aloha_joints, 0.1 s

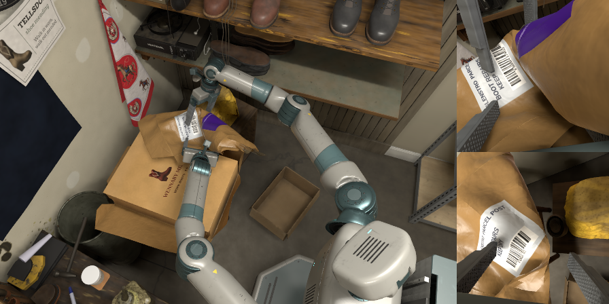R joints 67 54 -46 60 -97 90 -157, 723 -542 826, 23 30 -93, -36 -86 -37, 115. L joints 87 -21 -112 54 78 -20 -170, 669 -435 800, 34 -73 -59, -94 -26 -22, 110. Torso joints 578. Camera 290 192 2000, 18 -46 -87, -94 -34 -2
[1.510, -0.371, -1.949, 0.935, 1.355, -0.343, -2.963, 0.86, 1.164, 0.940, -0.810, 1.041, -1.691, 1.562, -2.733, 0.90, 0.578]

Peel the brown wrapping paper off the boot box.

[1.510, -0.373, -1.949, 0.933, 1.352, -0.346, -2.952, 0.85, 1.147, 0.935, -0.811, 1.043, -1.693, 1.544, -2.733, 0.90, 0.578]
